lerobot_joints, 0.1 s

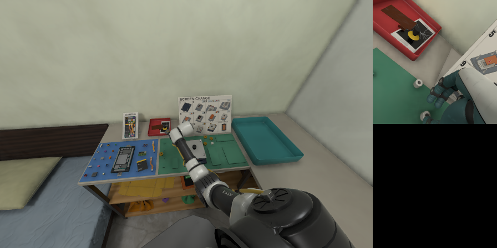R joints 28 8 73 -6 -65 21, 593 -330 41, 0 0 -100, 93 -37 0, 20, tips 15 30 124, 24 64 125, 6 64 125, -10 40 66, -21 39 60. Torso joints 388. Base. Head -32 40. Camera 72 -48 695, 64 -40 -65, -52 -85 1
{"j1.pos": 28.0, "j2.pos": 7.8, "j3.pos": 73.2, "j4.pos": -5.8, "j5.pos": -65.4, "j6.pos": 21.4, "grip.pos": 21, "thumb_x.pos": 15.1, "thumb_y.pos": 29.5, "thumb_z.pos": 124.0, "index_x.pos": 23.9, "index_y.pos": 64.2, "index_z.pos": 125.4, "middle_x.pos": 5.9, "middle_y.pos": 64.4, "middle_z.pos": 124.9, "ring_x.pos": -9.9, "ring_y.pos": 40.2, "ring_z.pos": 66.0, "little_x.pos": -21.4, "little_y.pos": 39.2, "little_z.pos": 59.7, "t1.pos": 387.7, "forward.pos": 0.0, "left.pos": 0.0, "turn_left.pos": 0.0, "pan.pos": -31.6, "tilt.pos": 40.0}

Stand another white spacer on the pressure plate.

{"j1.pos": 28.7, "j2.pos": 5.3, "j3.pos": 72.7, "j4.pos": -15.9, "j5.pos": -69.4, "j6.pos": 35.3, "grip.pos": 21, "thumb_x.pos": 15.3, "thumb_y.pos": 29.4, "thumb_z.pos": 124.0, "index_x.pos": 23.9, "index_y.pos": 64.4, "index_z.pos": 125.4, "middle_x.pos": 5.8, "middle_y.pos": 64.5, "middle_z.pos": 125.0, "ring_x.pos": -9.8, "ring_y.pos": 40.2, "ring_z.pos": 66.6, "little_x.pos": -20.6, "little_y.pos": 39.2, "little_z.pos": 59.3, "t1.pos": 387.7, "forward.pos": 0.0, "left.pos": -0.1, "turn_left.pos": 0.0, "pan.pos": -31.4, "tilt.pos": 40.0}
